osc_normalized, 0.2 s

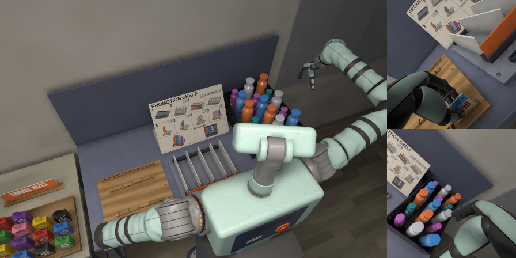R 396 -482 503, -24 8 -97, 97 -8 -24, 81, tips 13 -10 103, 18 89 104, 3 90 105. L 271 214 39, 7 0 -100, -100 1 -7, 13, tips 13 -26 105, 20 -52 105, 5 -52 105. Base. Camera -278 297 1348, 58 -22 -79, -37 -93 -1

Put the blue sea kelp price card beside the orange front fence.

[0.000, 0.000, 0.000, 0.000, 0.000, 0.000, -1.00, 0.000, 0.000, 0.000, 0.000, 0.000, 0.000, 0.000, 0.000, 0.000, 0.003, -0.003, -0.004, 0.000, 0.001, 0.007, 0.71, 0.002, -0.021, 0.000, 0.000, 0.015, 0.000, 0.000, 0.017, 0.000, 0.000, 0.000, 0.000]
